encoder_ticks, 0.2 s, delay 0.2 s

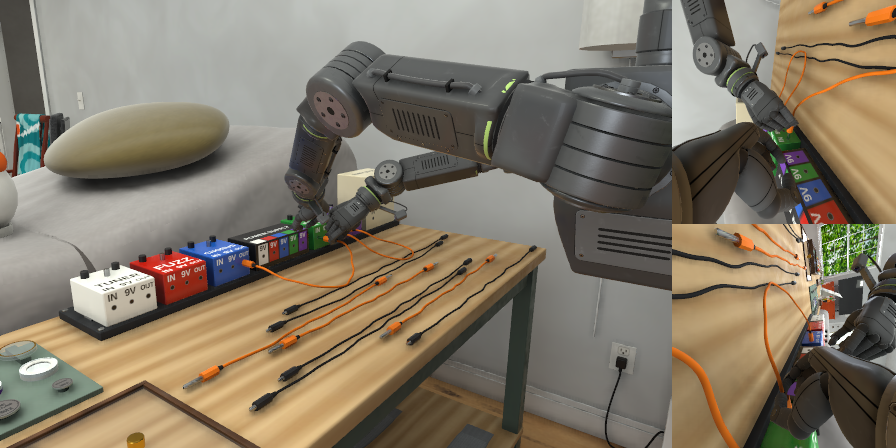R joints 76 38 -92 64 122 -34 -101, 683 -181 803, 60 1 -80, -2 100 0, 0, tips 14 31 91, 16 46 92, 5 37 56, -9 35 50, -18 34 45. L joints 105 -3 -143 59 13 9 64, 686 -73 859, 64 0 -77, 0 100 0, 7, tips 14 -25 91, 15 -53 92, 6 -37 63, -8 -33 56, -18 -33 50. Torso joints 629. Base. Camera -9 715 1135, 59 -77 -25, -80 -61 -1
2916,2486,1003,2777,3435,1658,899,0,14,31,91,16,46,92,5,37,56,-9,35,50,-18,34,45,3243,2011,416,2724,2198,2150,2782,7,14,-25,91,15,-53,92,6,-37,63,-8,-33,56,-18,-33,50,629,0,0,2048

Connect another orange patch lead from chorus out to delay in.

2905,2442,1032,2690,3454,1621,852,1,15,34,90,16,42,91,5,37,57,-9,35,50,-17,34,45,3240,2009,415,2719,2198,2153,2782,8,14,-25,91,15,-54,91,6,-37,63,-8,-33,56,-18,-33,49,629,0,0,2048
